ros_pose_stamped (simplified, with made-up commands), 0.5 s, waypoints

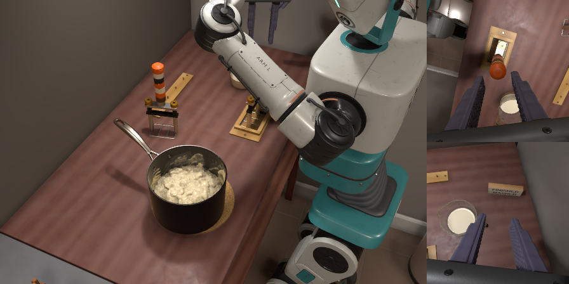R 431 -362 276, 55 -10 -83, -18 -98 0, 40. L 360 -94 313, 0 0 -100, 84 54 0, 44. Base. Camera -90 881 941, 38 -61 -69, -85 -53 0
right_pose: {position: {x: 0.4312, y: -0.3621, z: 0.2763}, orientation: {x: 0.953, y: -0.085, z: 0.290, w: 0.027}}
right_gripper: {position: 0.0396}
left_pose: {position: {x: 0.3603, y: -0.0943, z: 0.3129}, orientation: {x: 0.482, y: 0.876, z: -0.001, w: 0.002}}
left_gripper: {position: 0.0436}
base: {forward: 0.0000, left: 0.0000, turn_left: 0.000}

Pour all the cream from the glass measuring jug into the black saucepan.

right_pose: {position: {x: 0.4312, y: -0.3621, z: 0.2807}, orientation: {x: 0.953, y: -0.085, z: 0.290, w: 0.027}}
left_pose: {position: {x: 0.3605, y: -0.0943, z: 0.3170}, orientation: {x: 0.485, y: 0.875, z: -0.001, w: 0.001}}
